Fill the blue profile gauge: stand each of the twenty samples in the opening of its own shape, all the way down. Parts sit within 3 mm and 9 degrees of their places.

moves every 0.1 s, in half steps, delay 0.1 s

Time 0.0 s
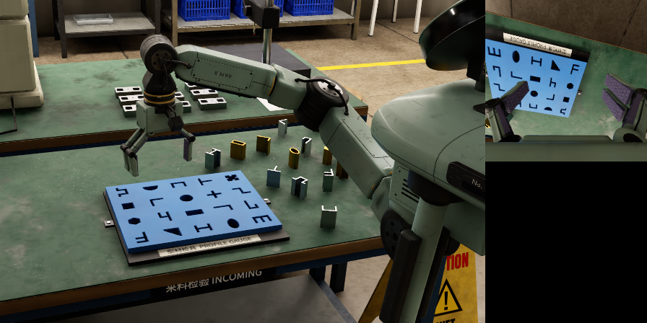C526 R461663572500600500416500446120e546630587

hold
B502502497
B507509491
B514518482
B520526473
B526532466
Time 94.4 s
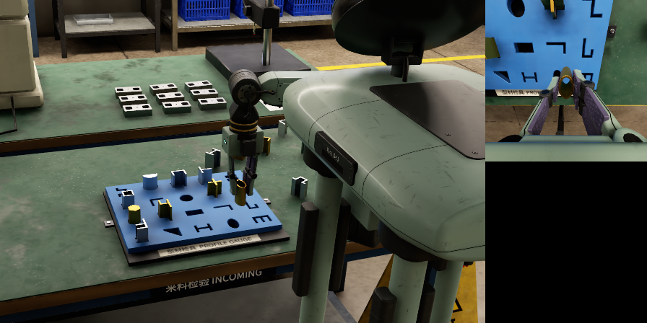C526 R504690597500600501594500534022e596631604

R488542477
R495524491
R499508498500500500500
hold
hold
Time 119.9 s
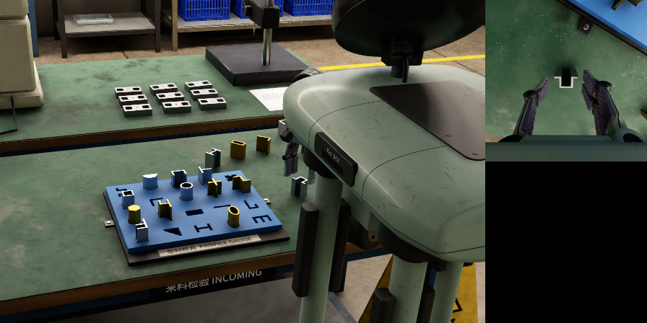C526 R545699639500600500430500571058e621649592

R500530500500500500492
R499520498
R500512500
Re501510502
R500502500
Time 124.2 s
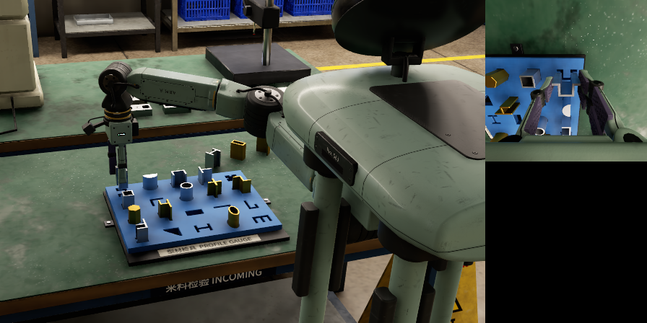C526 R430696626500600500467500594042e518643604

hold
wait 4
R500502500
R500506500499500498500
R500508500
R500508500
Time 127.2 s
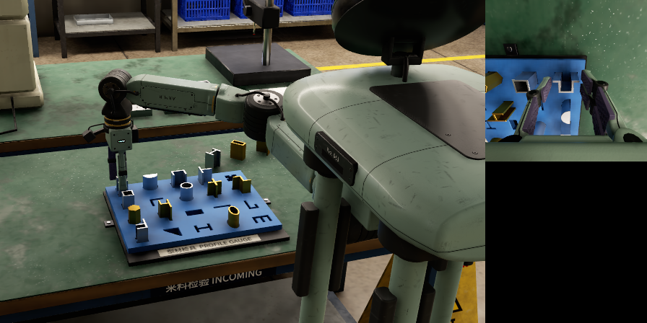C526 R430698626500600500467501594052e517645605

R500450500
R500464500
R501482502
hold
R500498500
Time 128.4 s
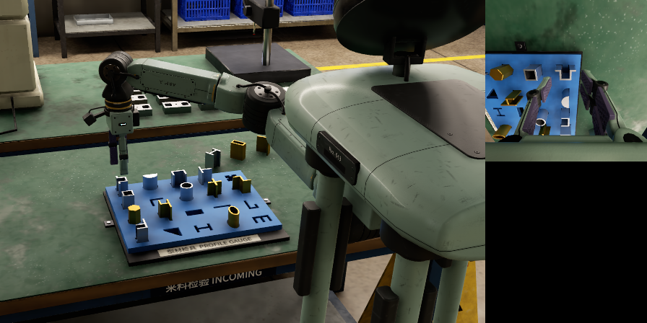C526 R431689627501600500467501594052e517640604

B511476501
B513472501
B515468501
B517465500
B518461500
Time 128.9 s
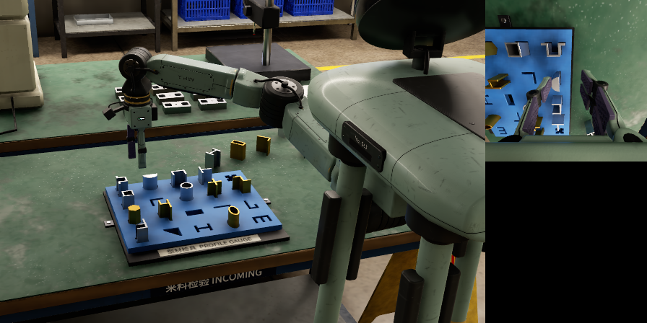C526 R442689638501600500466501594052e527640613

B519459501
B519458501
B520456501
B521455501
B521455501
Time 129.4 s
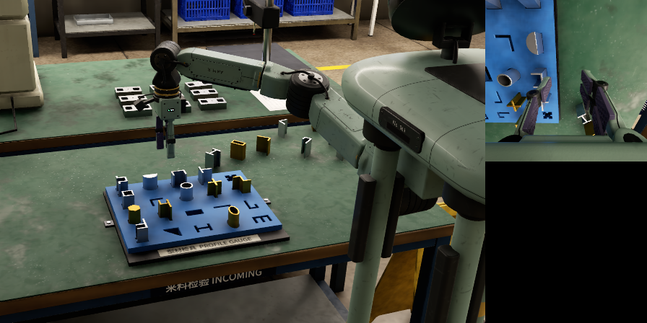C526 R459689654501600500466501594052e544640630

B520457500
R499500498 B519459500
B519461501
B517464501
B515468501
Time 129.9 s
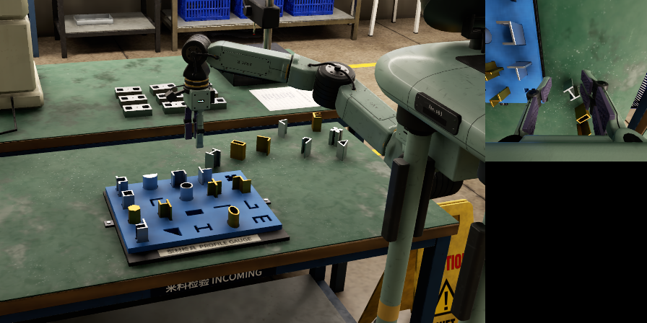C526 R476689671500600499466501594052e561640647

B513471500
B511475500
B509480500
B507486500
B505491500
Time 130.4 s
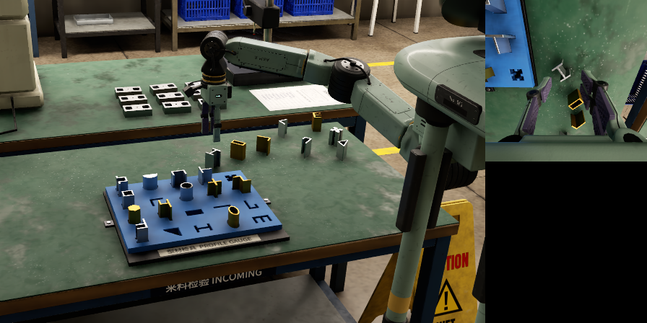C526 R487689681500600499466501594052e572640658

hold
hold
hold
hold
hold
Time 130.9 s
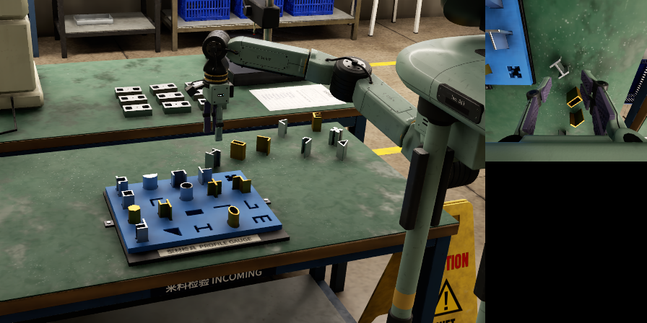C526 R488689682500600500466501594052e574640660

R505498506500500500494
R514496515500498500500
R537496537500496500500
R560498561500494500500
R580500583500492500500
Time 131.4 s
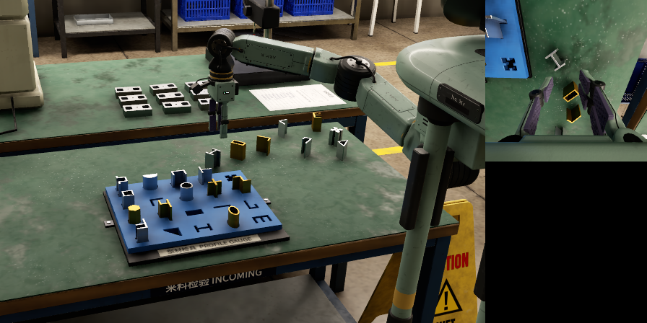C526 R493688687501600500464500593046e577640661

R589500592500490500500
R597500599500490500500
R596500597500490500500
R597500599500490500500
R595500600500488500500
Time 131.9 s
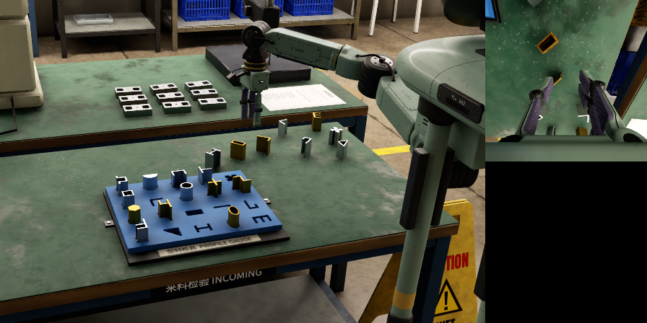C526 R517688712500600500456500590046e594640668

R594502598500490500500
R585504589502490499500
R567516569502492499500
R547530548
R524532526502498499500
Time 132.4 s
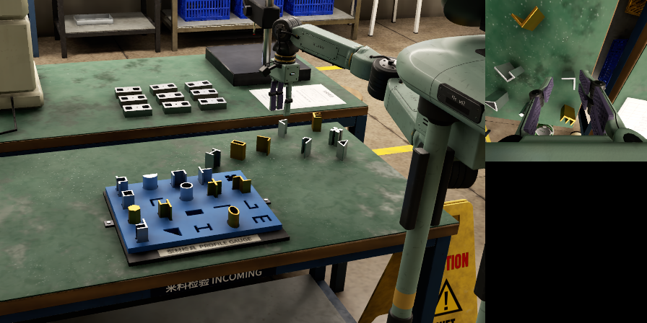C526 R538691734500600499448500586046e600642670

R510524511
R501512502
R499506498500500500500
hold
hold
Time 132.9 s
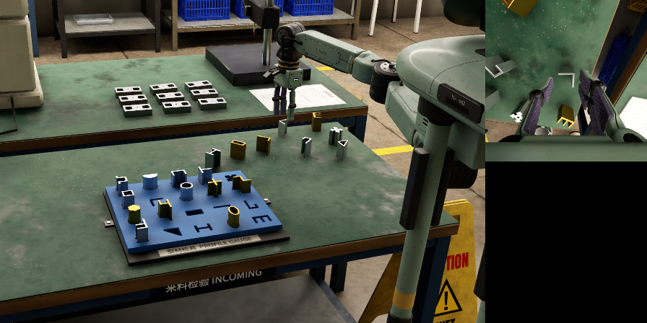C526 R541695736500600500448500585046e602645671

hold
hold
hold
R498500501
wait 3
R500508500
R499516498
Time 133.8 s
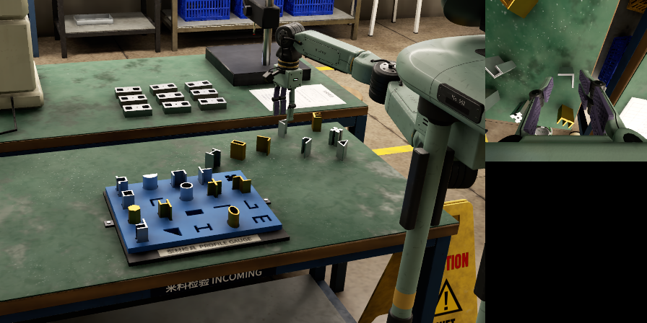C526 R540695737500600500448500585046e602645671

R497526499
R498532501
R498536501
R500532500500500500492
R500522500
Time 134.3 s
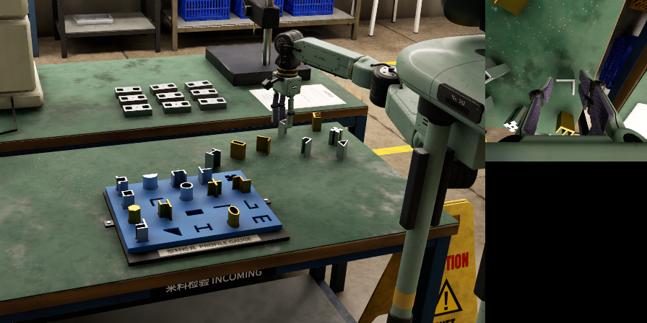C526 R540702736500600500448500585046e602648672

R500510500
R500504500
hold
R500500500500500500483
hold
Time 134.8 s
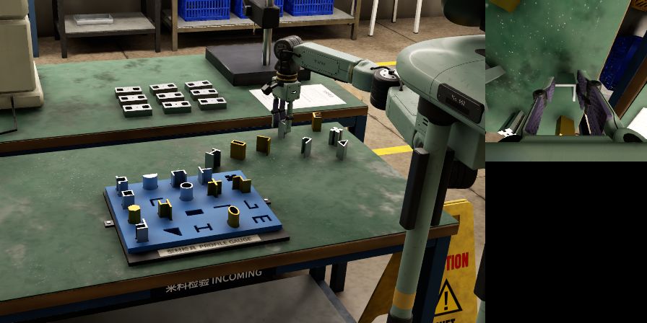C526 R540705736500600500448500585038e603650672

R500500500
hold
hold
hold
hold
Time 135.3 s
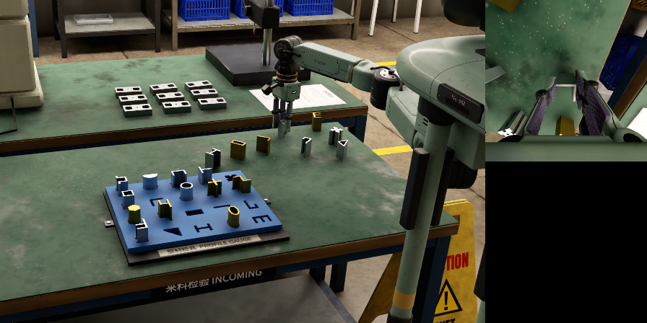C526 R540705736500600500448500585031e603650672

hold
R499490498
R495478491
R483450475
R468428455500502500500
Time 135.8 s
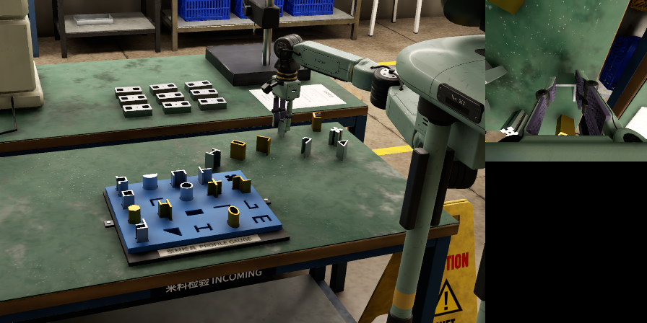C526 R539703736500600500448500585031e603649672

R449416430500504500500
R435422412
R428444402500504500500
R424468395498506501500
R424488395497506499500
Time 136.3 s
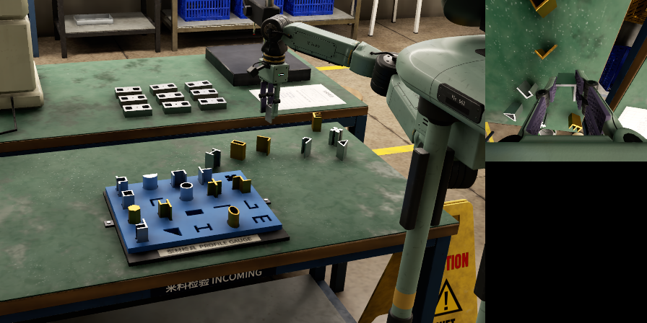C526 R526685717500600501450499587031e602638670

R425496397497504499500
R425500397498504501500
R427500396500506500500
R425500397500506500500
R425500397498504501500
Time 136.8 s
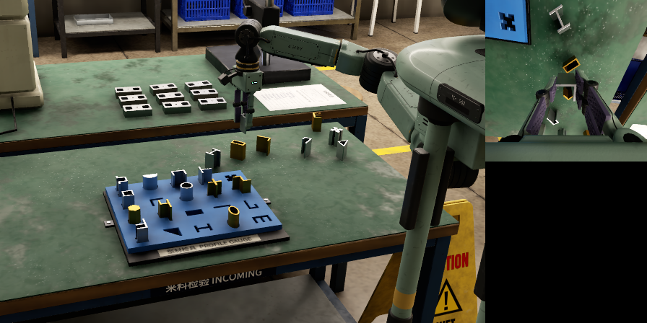C526 R507683690500600500455500589031e593636667

R424500395498504501500
R426500398500506500500
R426500398501506502500
R429500399501504502500
R428498397498504501500
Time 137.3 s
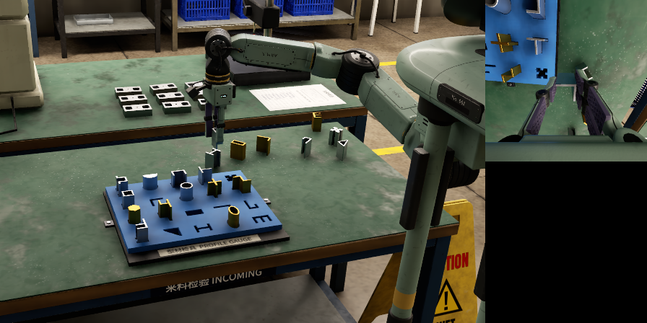C526 R487683663500600500459500591031e576635659

R426498398498506501500
R425500397500506500500
R428502397501504502500
R429502399501504502500
R428506402501504502500
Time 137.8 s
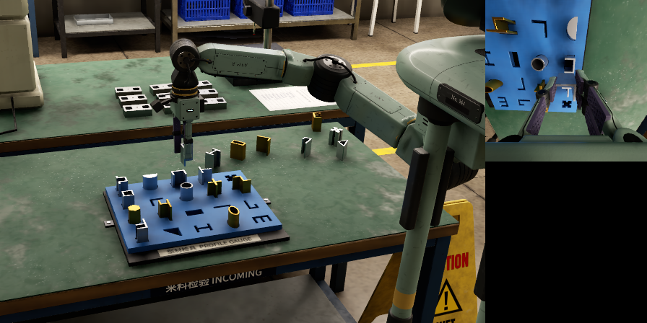C526 R468683635501600500463500593031e557635645

R436522414500504500500
R451542430500504500500
R468556455
R486556480
R495542494
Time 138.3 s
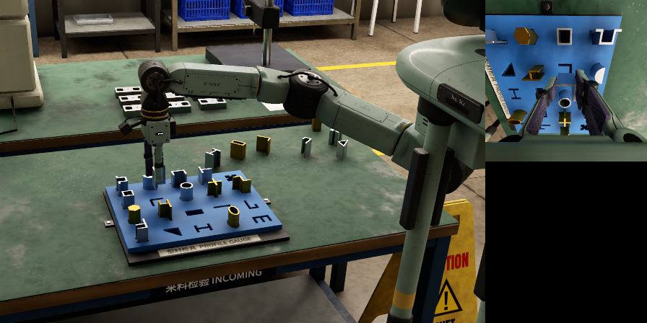C526 R454691615501600500466500594031e542640628

R498522501
hold
R500502500
hold
hold
hold
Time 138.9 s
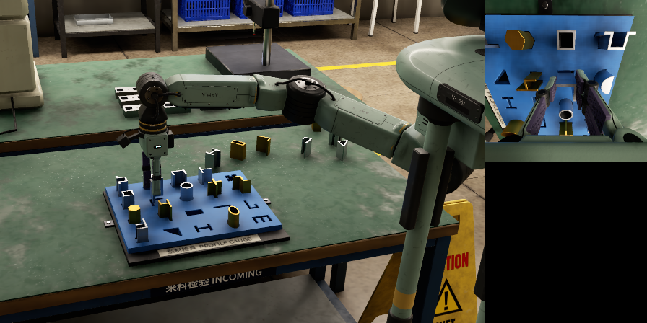C526 R453697614500600500466500594031e542643628

R500502500
R500504500
R498506501502498499500
R498508501
R499510498
R500510500
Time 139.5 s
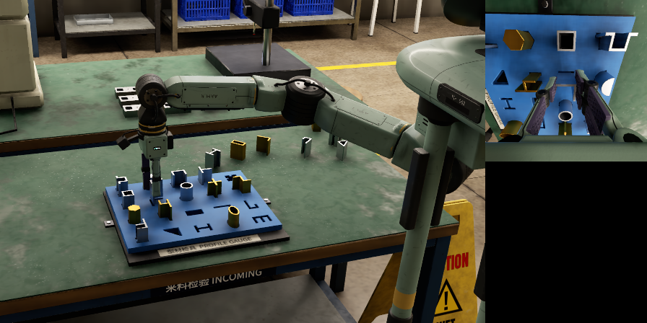C526 R453698614501600501465500594031e541644628

R500508500
R500510500
R500510500
R501510502
R500510500
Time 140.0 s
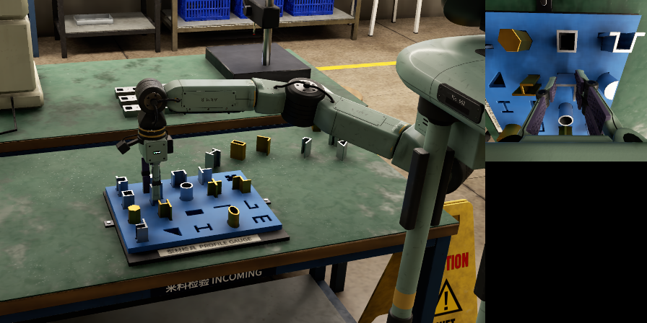C526 R452701614501600501465500594031e541645628

R500510500
R500508500
hold
hold
R500500500500500500510
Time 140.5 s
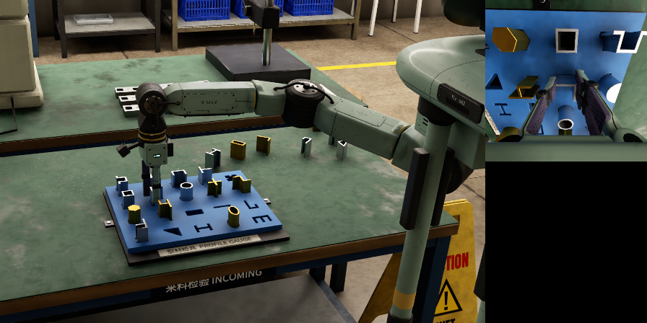C526 R453703614501600501465500594031e541646629

R500500500500500500509
hold
hold
hold
hold
R500488500
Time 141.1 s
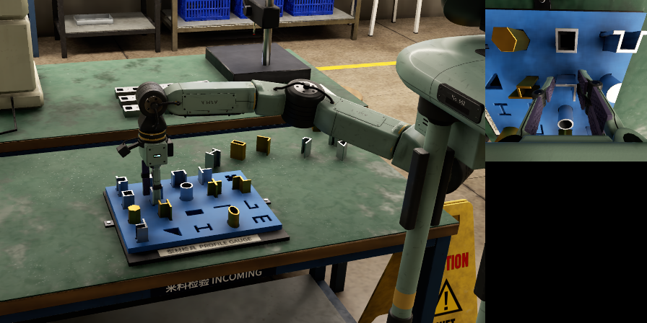C526 R453703614501600500465500594040e541646629

R500474500
R503456505500502500500
R511448517500508500510
R524460544500520500500
R538484570500530500500
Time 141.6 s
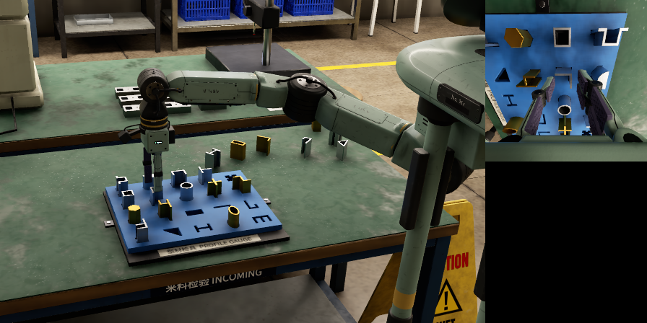C526 R454693617500600501469500595041e542642629

R551498595500542500500
R560500609498548501500
R563500616498550501500
R564500618500552500500
R564500618499552498500
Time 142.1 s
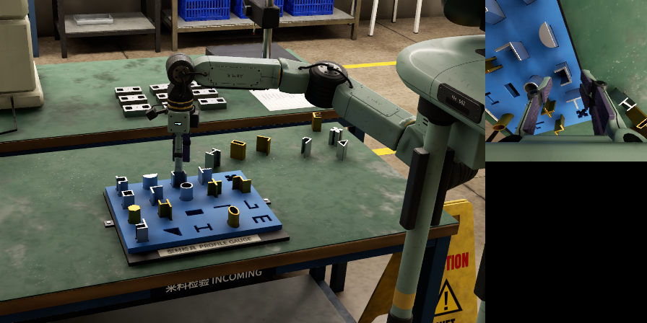C526 R468692643500600500509500600050e556639646

R563500616499550498500
R562500614500550500500
R558502605500548500500
R544502578500536500500
R530504554502524499500
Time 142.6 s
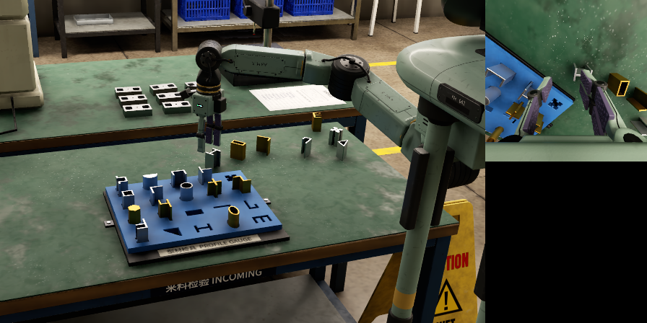C526 R484693672500600499551501586050e572638658

R514510529502512499500
R505516511
R501512502
R500506500500500500500
hold
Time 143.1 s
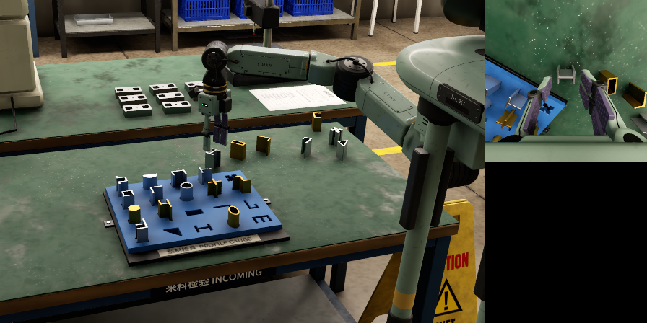C526 R487695678500600500558500581050e576639660

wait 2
R499506498
R499514498
R498526501
R498532501
R498534501
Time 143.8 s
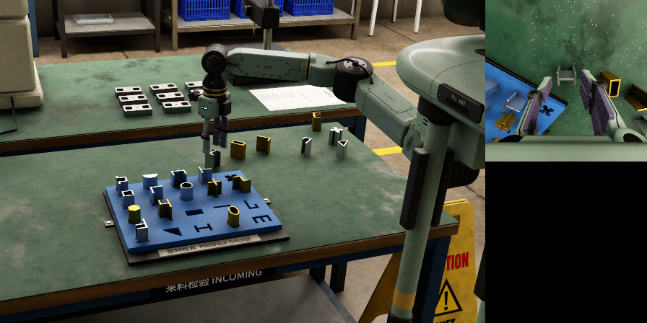C526 R487698678500600500558500581050e576641661

R500530500500500500492
R500522500
R500510500
R500504500
hold
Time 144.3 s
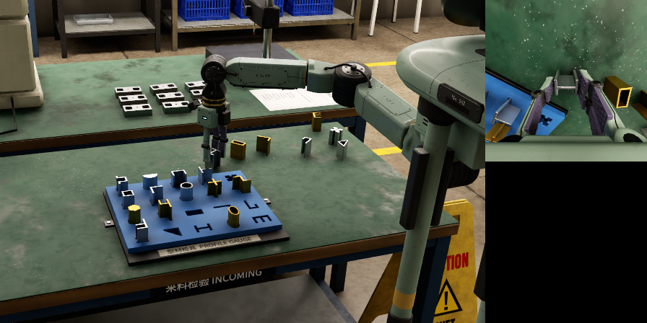C526 R487705678500600500558500581042e575644661

R500500500500500500483
R500500500
hold
hold
hold
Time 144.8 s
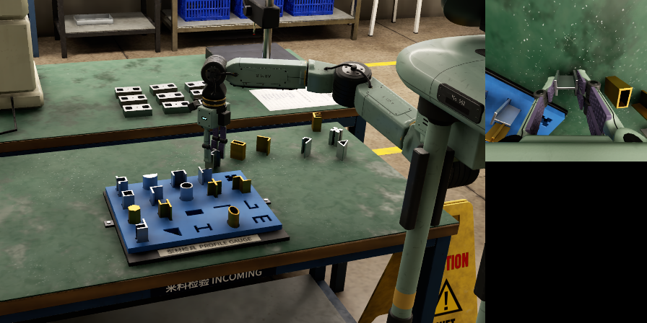C526 R487705678500600500558500581035e576644661

hold
hold
hold
R499490498
R499476494
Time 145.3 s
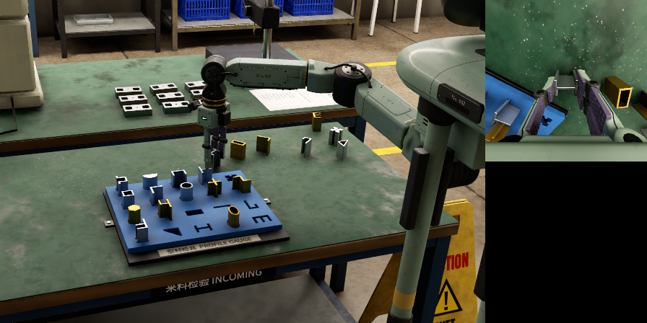C526 R487705678500600500558500581035e576644661

R500446478500504500500
R500424455500508500500
R497416423500514500500
R496422394500520500500
R496448377500524500500
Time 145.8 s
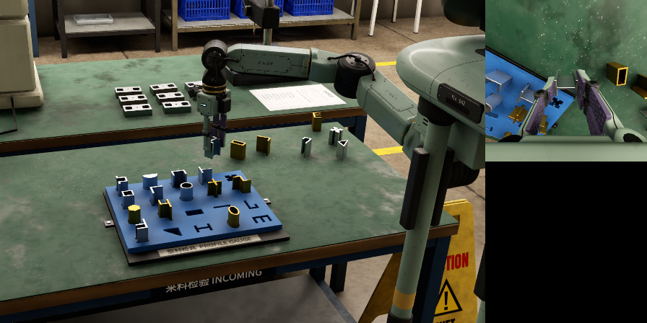C526 R486691669500600500563500578035e576636660

R498474371499524498500
R498492367497526499500
R497498369497526499500e475502486
R496500368498526501500e470506484
R495502370500524500500
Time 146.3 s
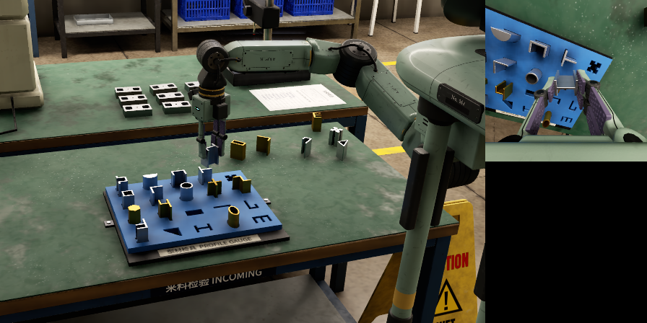C526 R486683635500600500579500562035e574628655

R497500369500524500500e456504471
R497504369499526498500e451514469
R496522377497524499500e449514465
R496538386498522501500e452508464
R500554406500518500500
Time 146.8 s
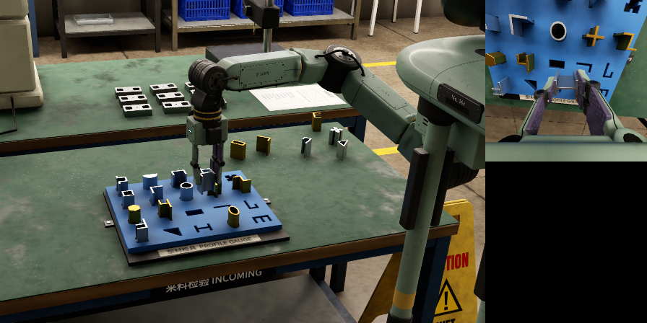C526 R485685601500600500590500543035e562630647

R501558439500512500500
R500546469498506501500
R499526489
R499508498
hold
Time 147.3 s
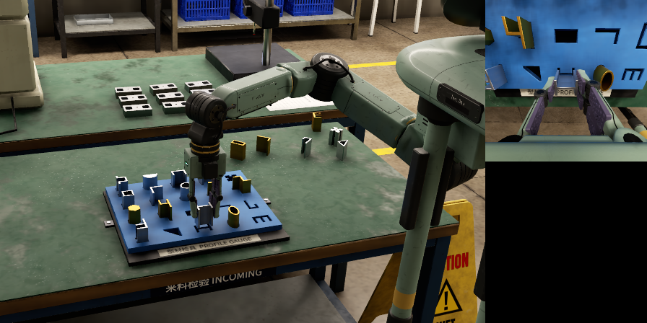C526 R485697586500600500594500534035e555633643

hold
hold
R500500500
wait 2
R500502500
R500504500499502498500
R501506502
R501506502
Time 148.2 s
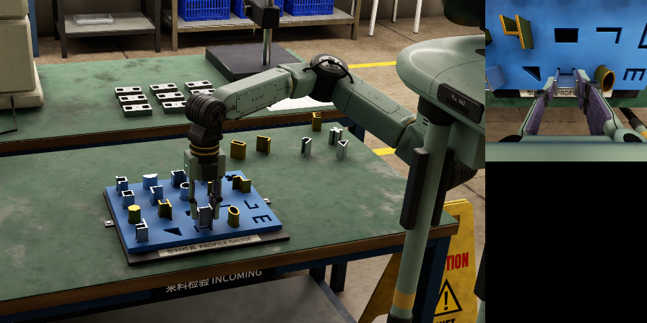C526 R485697586500600500594500533035e555634643

R500508500
R500508500
R500510500
R500510500
R500510500
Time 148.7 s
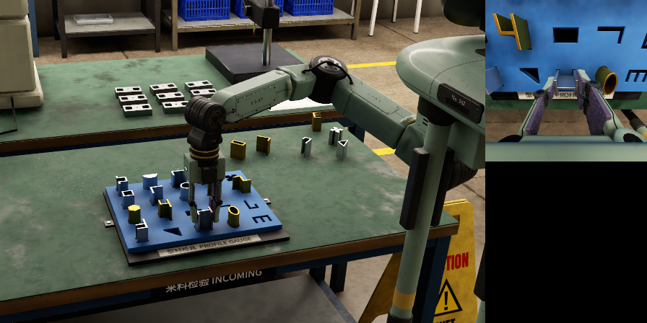C526 R485700586501600500594500533035e555635643

R500508500
R500508500
R500510500
R500508500
hold
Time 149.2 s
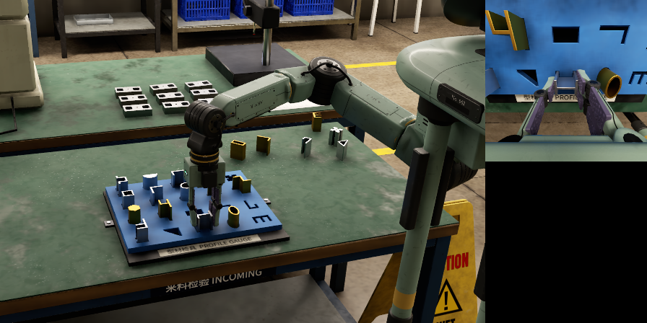C526 R485702586500600500594500533035e555636643

R500502500
hold
hold
R500502500500500500510
R500502500500500500509
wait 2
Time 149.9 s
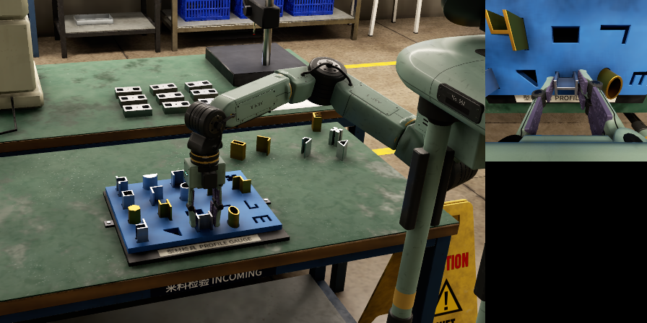C526 R485703586500600500594500533043e555636643

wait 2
R500488500
R500474500
R501456506500498500500
R506450517500496500493
R515462542500490500500
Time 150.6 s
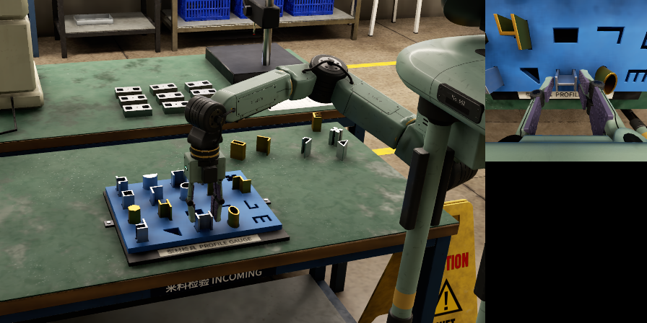C526 R485698587500600500594500534044e556634643

R525484571500486500500
R534496597500480500500
R539500613500476500500
R543500620500474500500
R544502621500472500500
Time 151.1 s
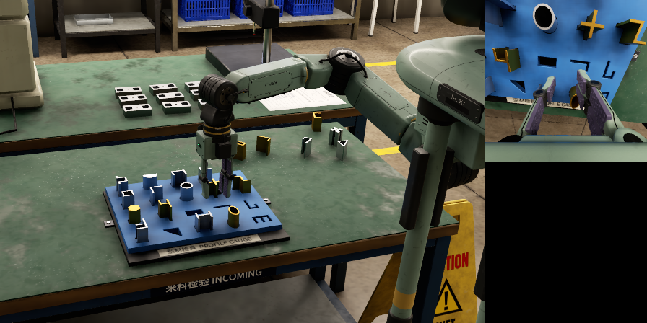C526 R492693607500600500588500547037e569632654

R545502621499472498500e575520547
R544500623501472497500e574520541
R544500621502474499500e571516534
R544500621502474499500
R544500623500474500500
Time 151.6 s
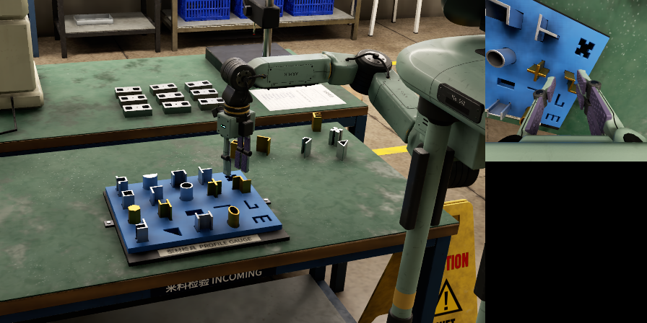C526 R503693638500600499574500567037e589637666

R544500623500472500500
R544500623502472499500
R544500621502472499500
R542502622503472501500
R544502621501474502500
